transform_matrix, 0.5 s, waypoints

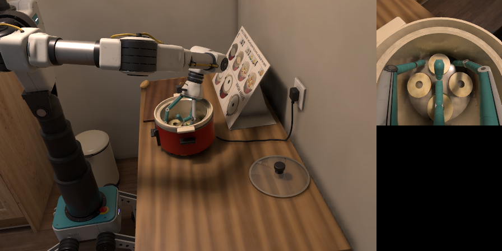R 493 -151 52, -38 -35 -86, -28 93 -26, 81, tips 0 -49 200, 41 25 201, 38 -22 122. Camera 456 -1147 807, 6 81 -58, 99 -13 -9
matrix: -0.884 -0.279 -0.376 0.493 -0.143 0.926 -0.350 -0.151 0.445 -0.256 -0.858 0.052; gripper: 0.081; thumb: 0.000 -0.049 0.200; index: 0.041 0.025 0.201; middle: 0.038 -0.022 0.122

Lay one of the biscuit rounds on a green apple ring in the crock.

matrix: -0.884 -0.279 -0.376 0.498 -0.143 0.926 -0.350 -0.145 0.446 -0.255 -0.858 0.091; gripper: 0.079; thumb: 0.000 -0.047 0.199; index: 0.041 0.023 0.200; middle: 0.038 -0.021 0.122
